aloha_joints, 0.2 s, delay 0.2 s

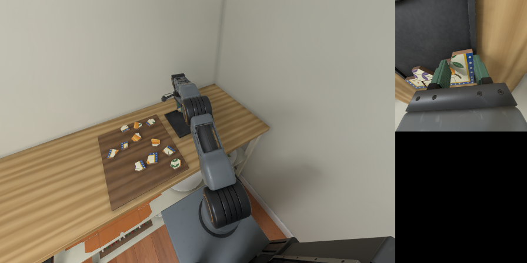R joints 13 61 46 0 73 76, 668 -141 52, 0 0 -100, 100 3 0, 48. Torso joints 462. Base. Camera 7 127 646, 56 -33 -76, -51 -86 0
[0.227, 1.072, 0.799, 0.000, 1.272, 1.318, 0.51, 0.462, 0.000, 0.000, 0.000]

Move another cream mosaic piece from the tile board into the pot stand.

[0.225, 1.082, 0.798, -0.001, 1.261, 1.320, 0.47, 0.462, 0.000, 0.000, 0.000]
